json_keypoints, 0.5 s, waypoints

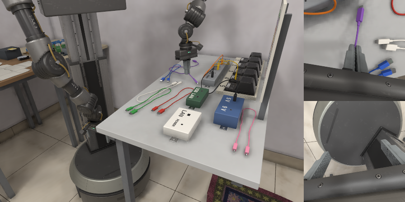R 130 -71 506, -20 6 -98, -76 -64 11, 110. L 294 420 842, 14 0 -99, -2 -100 0, 2. Base. Camera 1084 -253 1239, -76 43 -48, 51 86 -4
{"right": {"points": [153.7, -78.3, 623.3, 179.5, -29.0, 498.6, 80.6, -112.2, 513.1]}, "left": {"points": [277.7, 420.3, 961.1, 294.1, 409.2, 842.3, 294.5, 431.2, 842.3]}, "base": [0.0, 0.0, 0.000]}

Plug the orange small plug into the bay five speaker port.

{"right": {"points": [153.8, -78.3, 623.2, 179.5, -29.1, 498.6, 80.7, -112.3, 513.1]}, "left": {"points": [254.1, 435.8, 935.8, 273.9, 423.6, 817.7, 276.8, 443.4, 817.8]}}
